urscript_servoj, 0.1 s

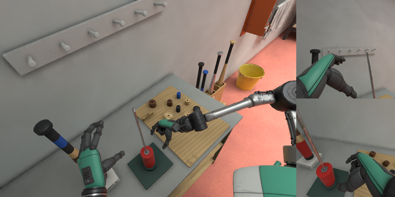R joints 140 46 -115 118 -102 43 -83, 545 -15 171, 2 55 -83, 100 -5 0, 48, tips 15 3 125, 15 91 126, 6 43 70, -10 40 61, -22 40 55. L joints 80 75 -31 124 70 -30 60, 541 161 412, 55 -71 -44, -66 -5 -75, 96, tips 15 12 123, 21 -106 124, 4 -106 125, -13 -107 122, -28 -104 102. Torso joints 143. Base. Camera 265 175 839, 57 -35 -75, -63 -77 -11
servoj([2.4494, 0.8042, -2.0007, 2.0582, -1.7876, 0.7490, -1.4545]) # right
rq_move(126) # right
set_thumb([0.015, 0.003, 0.125]) # right
set_index([0.015, 0.091, 0.126]) # right
set_middle([0.006, 0.043, 0.070]) # right
set_ring([-0.010, 0.040, 0.061]) # right
set_little([-0.022, 0.040, 0.055]) # right
servoj([1.4023, 1.3151, -0.5488, 2.1718, 1.2185, -0.5323, 1.0509]) # left
rq_move(0) # left
set_thumb([0.015, 0.012, 0.123]) # left
set_index([0.021, -0.106, 0.124]) # left
set_middle([0.004, -0.106, 0.125]) # left
set_ring([-0.013, -0.107, 0.122]) # left
set_little([-0.028, -0.104, 0.102]) # left
set_torso([0.143])
set_base([0.000, 0.000, 0.0000])

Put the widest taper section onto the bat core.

servoj([2.4426, 0.8568, -2.0395, 2.0623, -1.8890, 0.8091, -1.3347]) # right
rq_move(124) # right
set_thumb([0.016, 0.004, 0.124]) # right
set_middle([0.006, 0.043, 0.073]) # right
set_ring([-0.010, 0.041, 0.064]) # right
set_little([-0.021, 0.040, 0.057]) # right
servoj([1.4038, 1.3146, -0.5482, 2.1711, 1.2197, -0.5338, 1.0499]) # left
set_base([0.000, 0.000, 0.0002])
